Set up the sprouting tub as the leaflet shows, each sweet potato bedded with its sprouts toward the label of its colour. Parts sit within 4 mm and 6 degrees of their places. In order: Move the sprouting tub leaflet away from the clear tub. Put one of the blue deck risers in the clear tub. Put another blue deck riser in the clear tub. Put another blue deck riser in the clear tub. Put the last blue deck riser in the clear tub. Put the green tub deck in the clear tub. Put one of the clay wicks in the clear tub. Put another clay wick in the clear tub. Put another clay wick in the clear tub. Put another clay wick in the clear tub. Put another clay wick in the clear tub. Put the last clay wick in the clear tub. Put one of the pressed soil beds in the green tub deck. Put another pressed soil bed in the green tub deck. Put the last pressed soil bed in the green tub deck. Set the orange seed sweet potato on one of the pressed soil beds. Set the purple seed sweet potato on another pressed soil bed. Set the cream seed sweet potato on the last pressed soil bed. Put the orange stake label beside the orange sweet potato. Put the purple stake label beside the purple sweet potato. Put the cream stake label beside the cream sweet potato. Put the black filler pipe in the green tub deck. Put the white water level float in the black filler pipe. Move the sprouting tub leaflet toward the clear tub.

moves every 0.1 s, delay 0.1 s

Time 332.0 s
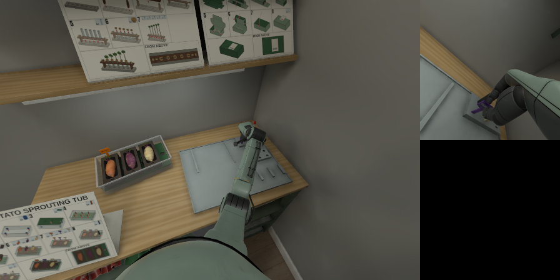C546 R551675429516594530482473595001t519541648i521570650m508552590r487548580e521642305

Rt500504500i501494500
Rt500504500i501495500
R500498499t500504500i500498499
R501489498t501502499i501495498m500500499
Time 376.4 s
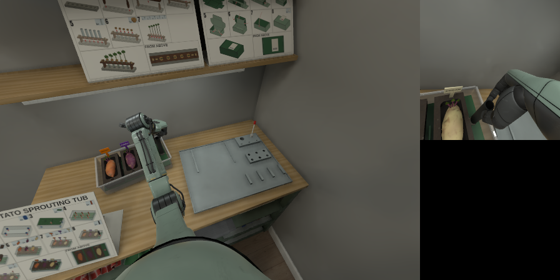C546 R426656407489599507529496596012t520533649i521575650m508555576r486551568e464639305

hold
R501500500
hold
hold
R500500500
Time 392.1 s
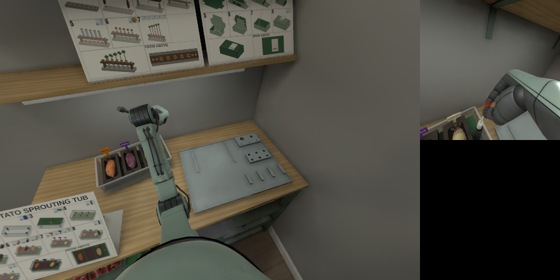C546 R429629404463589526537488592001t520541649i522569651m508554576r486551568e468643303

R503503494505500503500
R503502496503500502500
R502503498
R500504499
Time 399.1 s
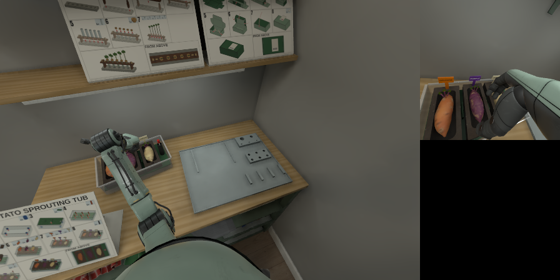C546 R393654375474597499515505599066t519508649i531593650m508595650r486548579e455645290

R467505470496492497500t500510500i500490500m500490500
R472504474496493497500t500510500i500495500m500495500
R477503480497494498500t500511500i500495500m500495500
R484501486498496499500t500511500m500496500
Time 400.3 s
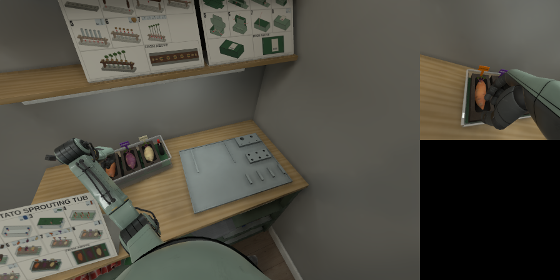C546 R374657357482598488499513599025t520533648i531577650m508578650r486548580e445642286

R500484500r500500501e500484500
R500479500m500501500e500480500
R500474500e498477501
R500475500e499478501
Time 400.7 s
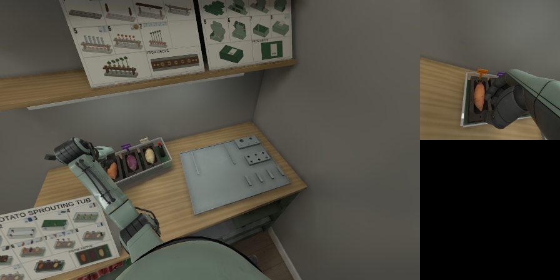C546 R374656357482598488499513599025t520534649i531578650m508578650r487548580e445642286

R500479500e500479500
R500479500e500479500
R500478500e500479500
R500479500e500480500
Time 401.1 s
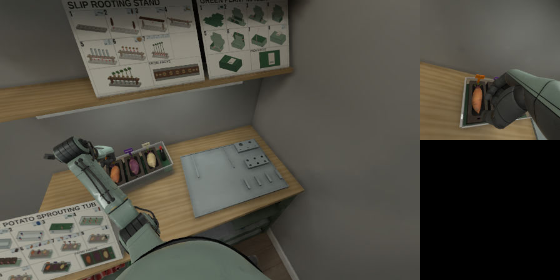C546 R374655357482598488499513599025t520534648i531578650m508578650r486548580e445642286

R500480500e500480500
R500481500e500480500
R500481500e500480500
R500481500e500480500
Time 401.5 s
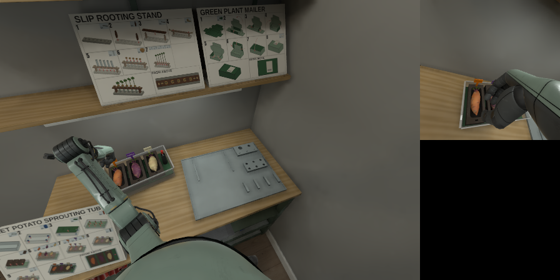C546 R374655357482598488499513599025t520534648i531578650m508578650r486548580e445641286

R500480500e500480500
R500481500e500480500
R500484500e501481499
R501490500e502487498
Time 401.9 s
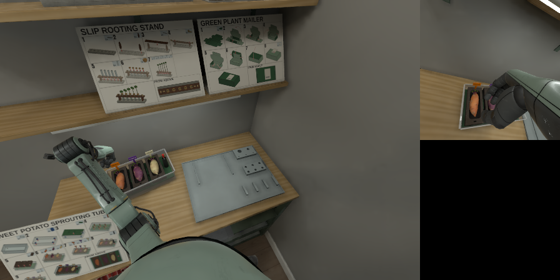C546 R374655357482598488499513599025t520534648i531578650m508578650r486548580e445642286

hold
hold
hold
hold
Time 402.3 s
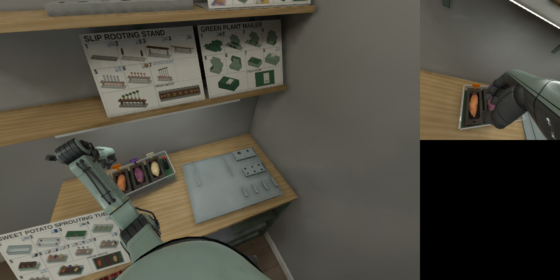C546 R374657357482598488499513599025t520534648i531578650m508578650r486548580e445642286

hold
B498500499
B489500493
B476500484
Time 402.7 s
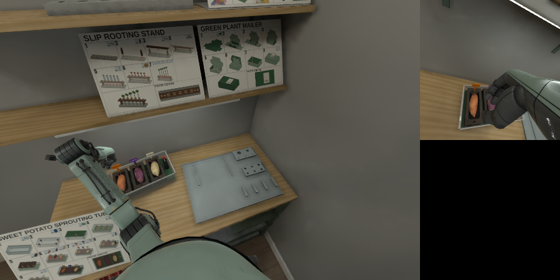C546 R374657356482598487499513599025t520534648i531578650m508578650r486548580e445642285

B464501476
R503496495 B456501471
B455501472
B461501475
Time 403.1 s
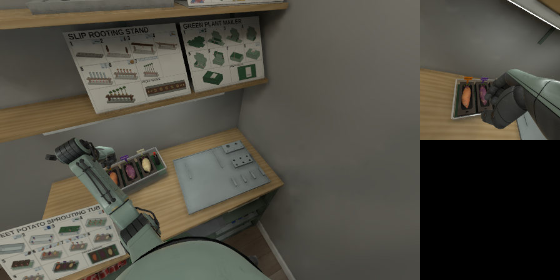C546 R374657357482598487499513599025t520534648i531578650m508578650r486548580e443642288

B473501482
R497503504 B487500492
R497503504
hold
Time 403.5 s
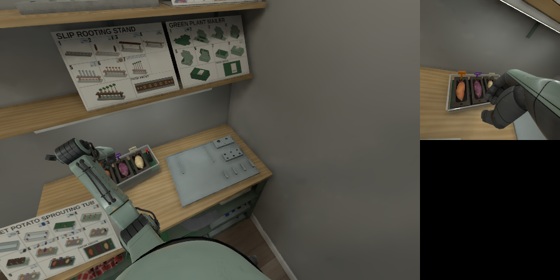C546 R374656357482598488499512599025t520534648i531578650m508578650r486548580e445642286

hold
hold
R493498491499498499500
R484500485498496498500
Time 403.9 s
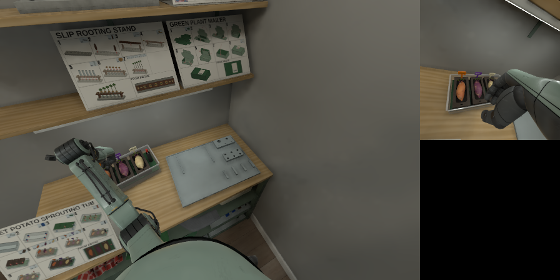C546 R374657356482598487499513599025t520534648i531578650m508578650r486548580e445642286

R474501479498494497500
R468500474498493497500
R464499469497492496500
R462499466496491496500
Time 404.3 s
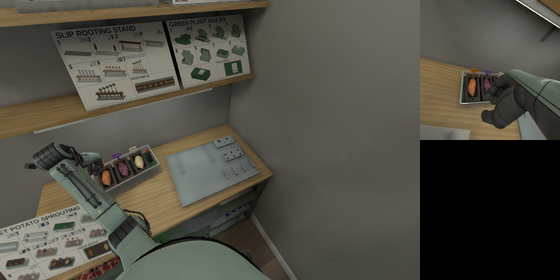C546 R362657345488598482490517598025t520534648i531578650m508578650r486548580e439639283

R462499465496490496500
R462500466497490496500
R461500467497490496500
R461501466497491496500
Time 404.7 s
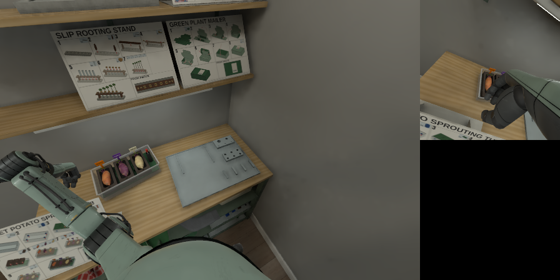C546 R345657330499597476477523595025t520534648i531578650m508578650r486548580e428631279

R463502467498491496500
R465504469498491496500
R473508476498493497500
R482512484499496499500
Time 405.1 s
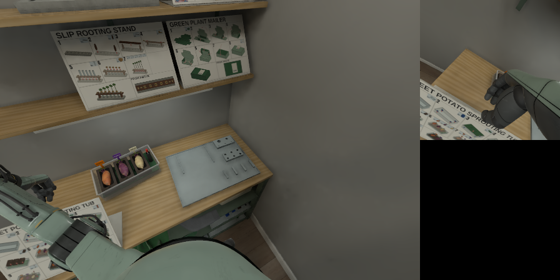C546 R330659315510596473466529590025t520534648i531578650m508578650r486548580e417620275

R491513493500498500500
R498510499
R501506501
R501503500
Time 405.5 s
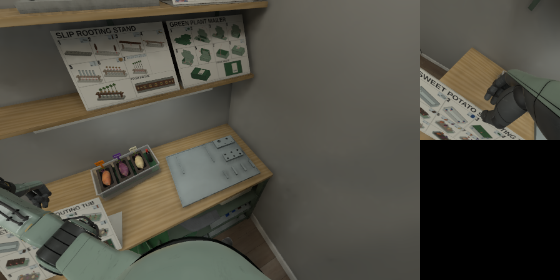C546 R327664312512596473464530589025t520534648i531578650m508578650r486548580e414617273

R500501500
hold
hold
hold
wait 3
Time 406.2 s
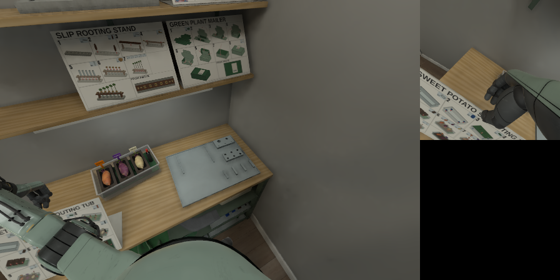C546 R327664312511596473464529589025t520534648i531578650m508578650r486548580e414617273

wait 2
R502505496
R505511491
R505515490
R503515491
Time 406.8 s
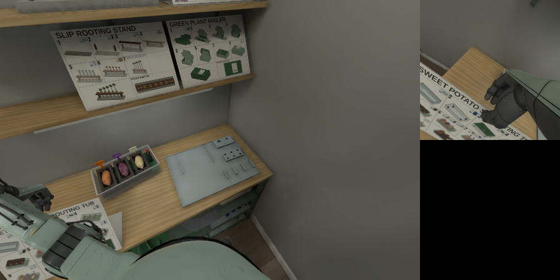C546 R328668310511596473464529589025t520534648i531578650m508578650r486548580e415620271

R503514492
R503511494
R502506497
hold
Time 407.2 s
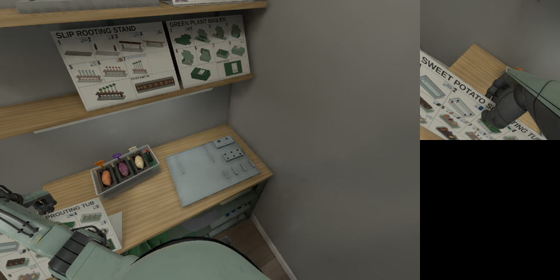C546 R329673307511596473464529589025t520534648i531578650m508578650r486548580e418624269

hold
Rt500503500i500497500m500497500
Rt500504500i500496500m500495500
Rt500504500i500495500m500495500
Rt500504500i500495500m500495500
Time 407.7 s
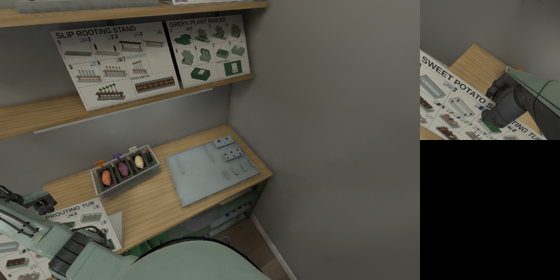C546 R329673307511596473464529589020t520537648i531576650m508576650r486548580e418624269

Rt500504500i500495500m500495500
Rt500504500i500495500m500495500
Rt500504500i500495500m500495500
Rt499504500i500495500m500495500
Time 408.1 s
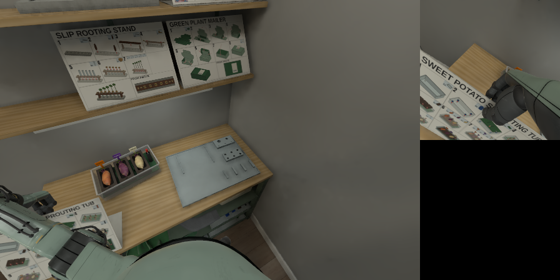C546 R329673307511596473464529589008t520542649i531569650m508569650r486548580e418624269

Rt499504500i500495500m500495500
Rt500504500i500495500m500496500
R502498497501500501500t501506498i499497499m500497498r500500499
R504495490503500502500t502520492i497491495m499491494r500500497
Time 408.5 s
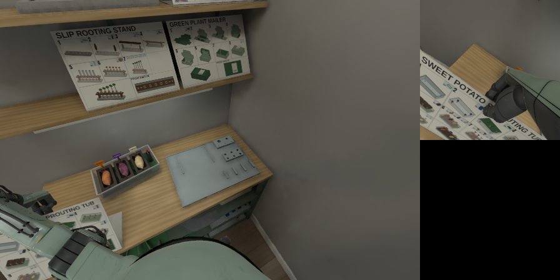C546 R329673307511596473464529589001t519545649i531564651m508564651r486548580e418624269

R506492485506500502500t504532485i496485492m499485491r500500496
R507490482508500503500t505534483i496483492m498483490r500500496
R508489480508500503500i496482492r500500496
R508490480507500502500t504533484r500500497
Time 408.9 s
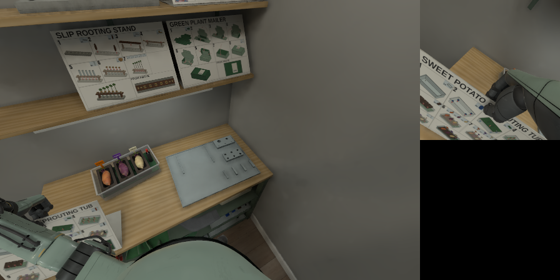C546 R331670301507598481463520591000t520548648i530564649m511564649r487548576e422632263

R508492481507500502500i498482492r500501497
R508493481508500503500m495483491r500501497
R508493480508500503500
R508494479508500502500t503533484i497483492r500501497
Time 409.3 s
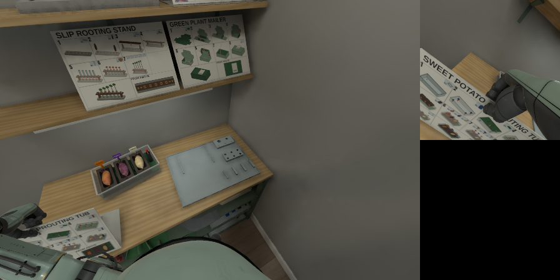C546 R335667293502600493463508592000t521548648i530564650m511564649r486549572e427639255

R508495481507500502500
R506496485505500502500
R504494491503500501500i494485493r500501498
R502490497
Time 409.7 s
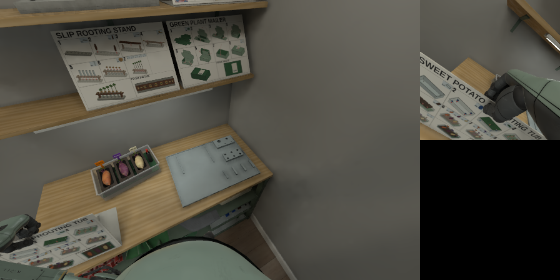C546 R338665286498600503463496593000t521548648i533563649m509564650r486550569e432644249

R502485500
R503480502
R510480506i496483492m498483490r500501500
R521484513
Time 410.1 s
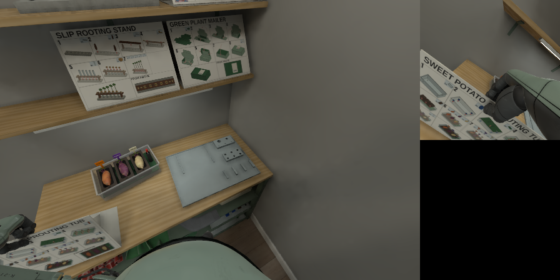C546 R339659285498600504463495593000t520548648i530564650m509563650r486551567e431643248

R529490518
R532494521
R533496521
R532497520
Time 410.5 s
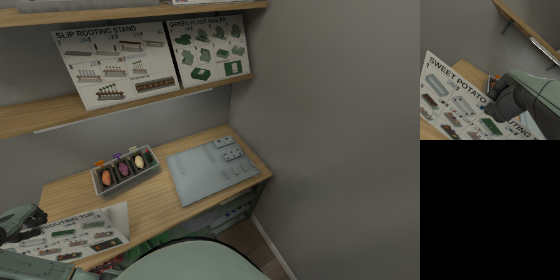C546 R350654292498600504463495593000t519548648i528565650m505563649r486552567e436647252

R532497520i499481491m502485491
R532497520
R533497520
R533498521501501499500t502533484i494483493m504486492
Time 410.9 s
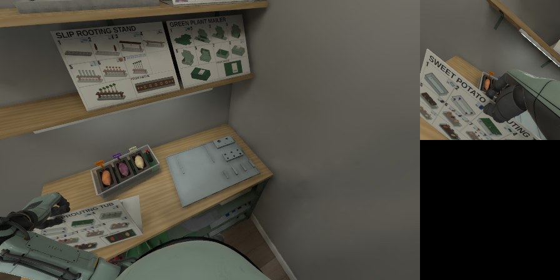C546 R364653302498600504463495593000t521548648i532564650m502562649r486552567e445652256

R532498520
R530500519
R526503516t501532485i496480491m504485492
R521506513
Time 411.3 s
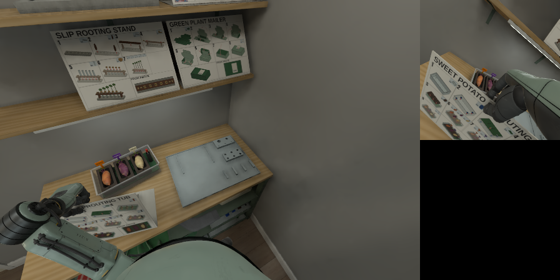C546 R378653311498600505463495593000t520548648i529566651m502561648r486552567e453656259

R513508508
R506509504t500533484m496487492
R501508501
R500505500
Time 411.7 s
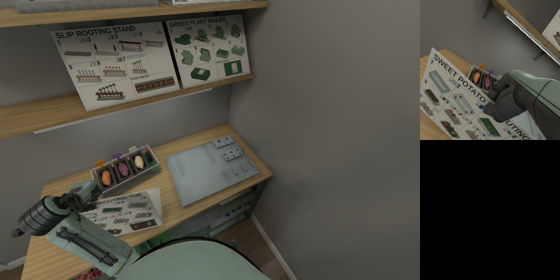C546 R384656315498600505463495593000t521548648i527564650m511562649r486552567e458659259

R500502499
hold
hold
hold
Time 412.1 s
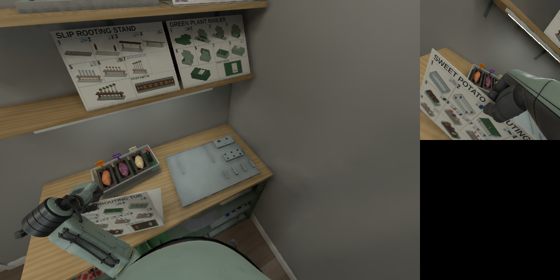C546 R384658315499600505463495593000t521548648i527564650m511562649r486552567e459659259

Rt500533484m496486492
hold
hold
hold
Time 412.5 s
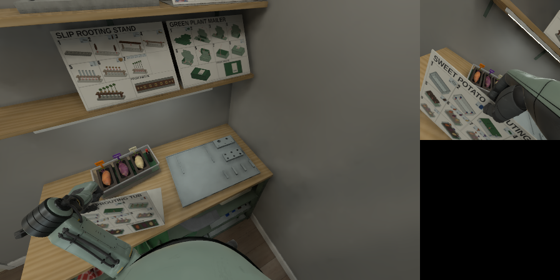C546 R384658315499600505463495593000t521548648i527564650m511562649r486552567e459659259

hold
hold
R501503500499498501500t499533484m496485491
R501506500499495501500
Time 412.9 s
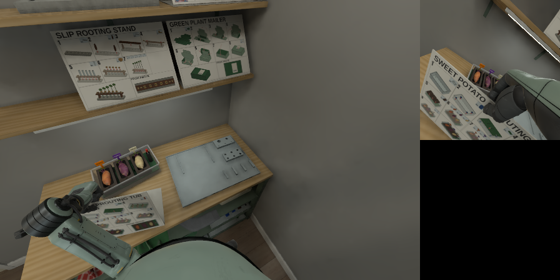C546 R384658315499600505463495593000t520548648i526564650m510562649r486552567e459659259

R501508501499494501500
R501509500498494501500t500532484i500480490
R501509500498493501500
R500508502498494500500i501479490m500486492
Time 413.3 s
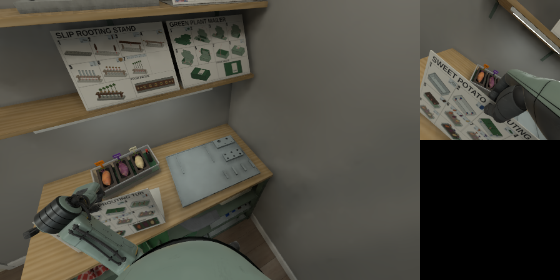C546 R384662315497600502456497590000t518548648i525564650m507562649r486552567e463661258

R498506507497496499500i502477489
R495504513495498499500t499532485i500480491m498485492
R494504516494499498500t498533484i496489495m495483490
R494503517494500498500i495493497m495481489
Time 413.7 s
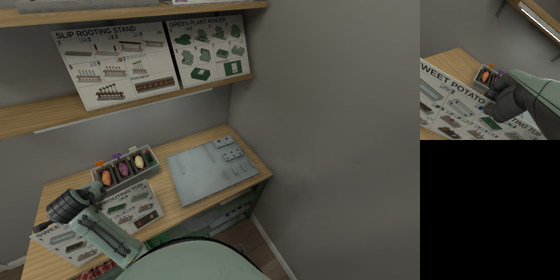C546 R383665318498600497450502586000t520547648i534561649m511564650r486552567e462660262

R495503516494500498500
R495504516494500498500t502533484i496490495m498482489
R494505516494500498500i496487494m499483490
R494505516494501498500
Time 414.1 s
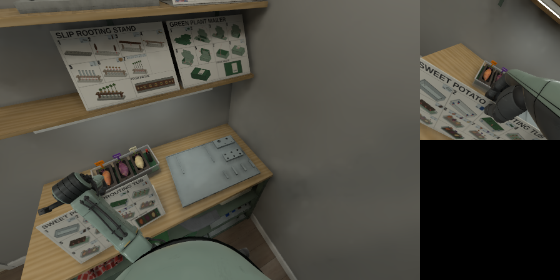C546 R381667324502599487450512586000t517548648i531563649m506564650r486552567e457656269

R494506516494501498500
R495506516494500498500i497486494m495481489
R495507515494500498500
R495507515494500498500t504532484
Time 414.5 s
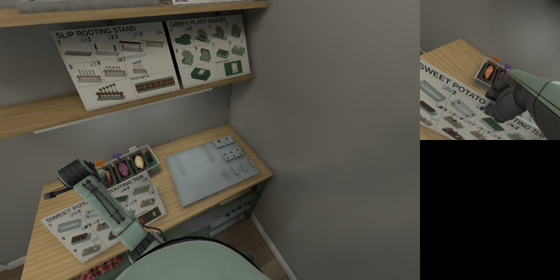C546 R378670331506597477451523584000t517548648i531563649m510564649r486552567e452651276

R495506513495500499500t505532485i496487495m499483491
R497505511496500499500
R498502505
R500500501i497485493m503485491
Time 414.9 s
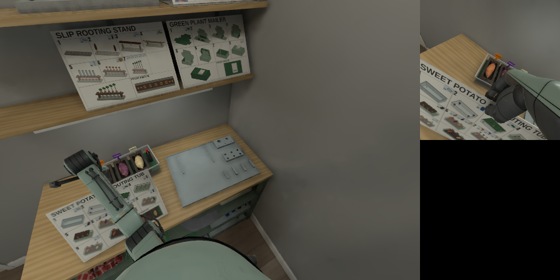C546 R376673336509594468452532582000t516548647i531563650m504564650r486552567e449646282

hold
Rt506532485m500483490
R500500500500500500500t503525490i496490496m495485492
Rt501509497i498497499m498495498
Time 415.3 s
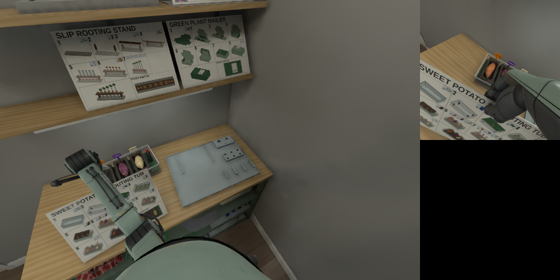C546 R376673337509594468452532582000t518548648i533563650m511564649r486552567e449646282

R500500500t500499500i499500500m501500500
Ri500501500m501501500
hold
Rt500500499i500501499m500501499
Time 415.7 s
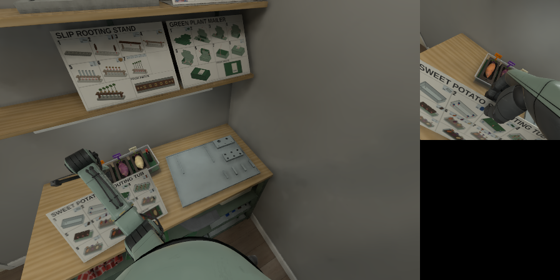C546 R376673337509594468452532582001t517545648i532565650m510566650r486552567e449646282

Rt500498499i500503499m500503499
Rt501493500i500508500m500508499r500498503
Rt502489501i500510500m499510500r500497507
Rt502493501r500497508
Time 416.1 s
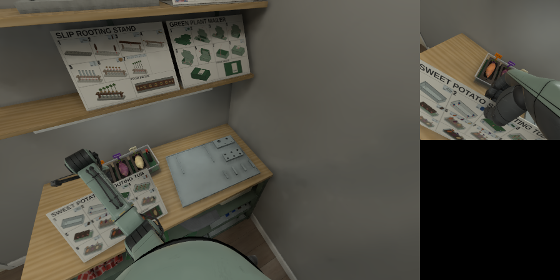C546 R376673337509594468452532582011t518541647i532571649m510571649r486551569e449646282

Rt501498501i499503501m499503501r500499507
Ri499501501r500500505
R500499501t500498500i499502500m499502500
R498492504t500494500i500506500m499505500r500500502
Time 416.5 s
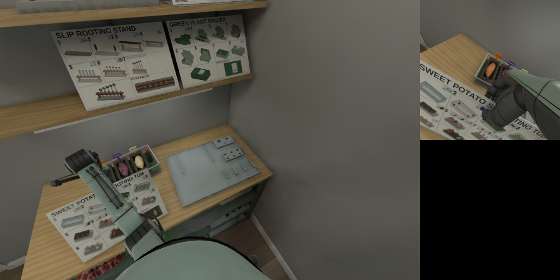C546 R376673337509594468452532582020t519536649i531576650m509576650r486549578e449646282

R495484507t500491500i500509500m500508500
R494480509t500490500i500510500m500510500
R495480509t500489500i500510500m500511500
R496485505t500489500i500511500m500511500
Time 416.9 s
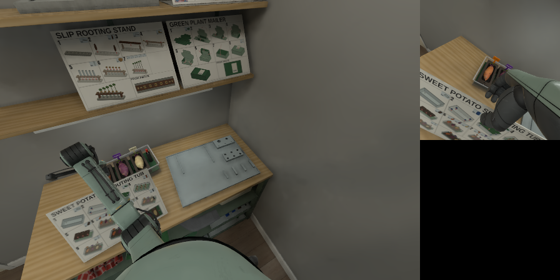C546 R374666340509594468452532582041t519526649i531587650m508587650r486549579e446643285

R497492500
R497497498
R498499498
R499500499
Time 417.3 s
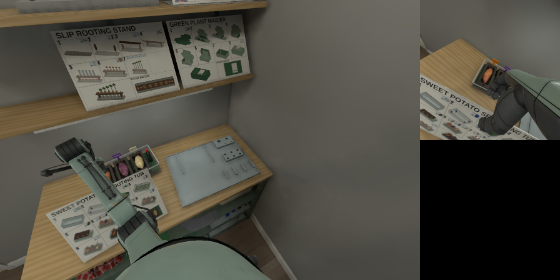C546 R372663340509594468452532582059t519517649i531596650m508596650r486549579e444640287

hold
hold
hold
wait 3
R506491492504500503500
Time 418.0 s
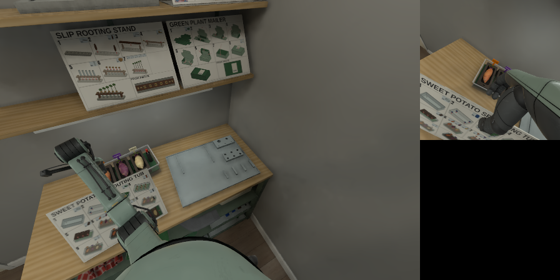C546 R372663340509594468452532582059t519517649i531596650m508596650r486549579e443640287

R512481484508500506500
R515476478511500508500
R517474475512500508500
R516476478511500507500
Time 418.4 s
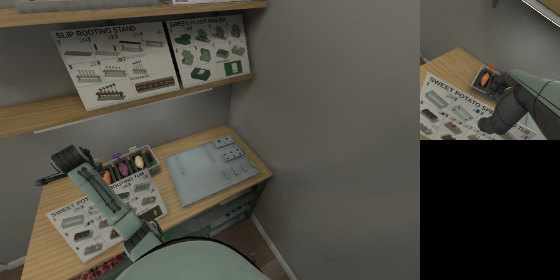C546 R377655334499598481450516585060t519517649i531596650m508596650r486549579e448647281

R512480482508500506500
R507489490504500503500
hold
R500500500
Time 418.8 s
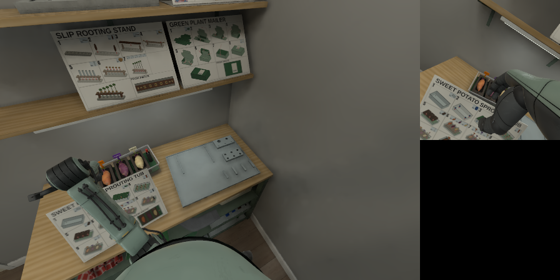C546 R381648328492599492449502586060t519517649i531596650m508596650r486549579e453653273

hold
hold
hold
hold
